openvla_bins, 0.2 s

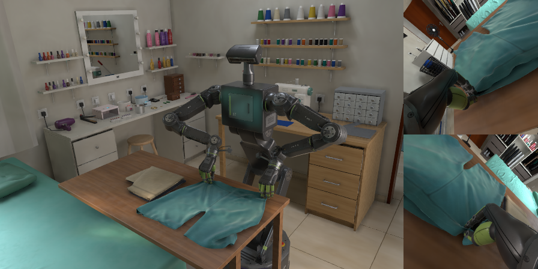R 47 257 1757, 9 92 38, -57 37 -74, 1, tips 16 36 124, 23 51 126, 4 54 124, -12 44 120, -27 49 110. L 310 303 1582, -1 97 25, 61 -19 77, 0, tips 16 -37 125, 22 -50 125, 8 -50 127, -13 -47 121, -28 -49 109. Base. Camera 1644, -5 -94 -34

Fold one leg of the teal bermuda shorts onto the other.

128 128 128 128 128 128 0 126 112 135 130 146 135 128 138 131 127 138 130 126 137 129 128 128 128 128 128 128 0 126 146 136 129 112 134 127 116 131 128 120 129 126 118 130 128 128 128
